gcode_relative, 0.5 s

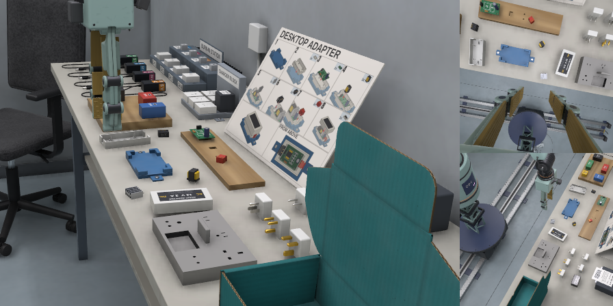R 698 40 167, -1 -2 -100, 5 -100 2, 74. Camera 493 -1105 525, 35 87 -35, 93 -36 4

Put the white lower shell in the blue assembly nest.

G91 G1 X41.4 Y127.9 Z-32.6 A0.2 B0.3 C0.9 S73.7
